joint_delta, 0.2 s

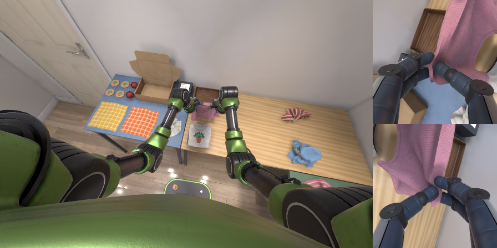R joints -10 19 83 0 -103 -11, 652 -100 249, 58 22 -78, 73 28 62, 0, tips 0 -4 144, 12 7 148, -12 10 145. L joints -13 15 84 23 -90 15, 649 27 249, 68 -30 -67, -73 -28 -62, 0, tips 0 7 144, 12 -9 148, -12 -12 146. Torso joints 838. Base. Head 9 63. Camera 98 10 1023, 45 7 -89, 15 -99 0

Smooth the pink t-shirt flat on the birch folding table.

R491508485501506530500t500527482i500473485m500482491 L515511481505494465499t500472482i500527485m500522489 B500500500
